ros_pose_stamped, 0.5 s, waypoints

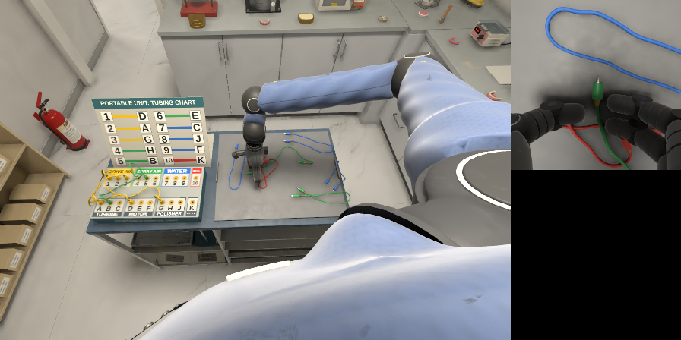R 598 -259 26, -1 0 -100, 96 -28 -1, 23, tips 0 -24 159, 15 22 160, -15 22 160. Base. Head -25 58. Camera 120 -36 901, 47 -22 -85, -43 -90 0
pose: {position: {x: 0.5980, y: -0.2586, z: 0.0259}, orientation: {x: -0.800, y: -0.600, z: 0.005, w: 0.003}}
gripper: {position: 0.0234}
thumb: {thumb_x: 0.0000, thumb_y: -0.0239, thumb_z: 0.1586}
index: {index_x: 0.0152, index_y: 0.0219, index_z: 0.1596}
middle: {middle_x: -0.0152, middle_y: 0.0223, middle_z: 0.1600}
base: {forward: 0.0000, left: 0.0000, turn_left: 0.000}
head: {pan: -0.441, tilt: 1.017}

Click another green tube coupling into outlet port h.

pose: {position: {x: 0.5978, y: -0.2592, z: 0.0152}, orientation: {x: -0.800, y: -0.600, z: 0.003, w: 0.003}}
thumb: {thumb_x: 0.0000, thumb_y: -0.0234, thumb_z: 0.1581}
index: {index_x: 0.0152, index_y: 0.0222, index_z: 0.1597}
middle: {middle_x: -0.0152, middle_y: 0.0219, middle_z: 0.1599}
base: {forward: 0.0000, left: 0.0001, turn_left: 0.001}
head: {pan: -0.439, tilt: 1.017}
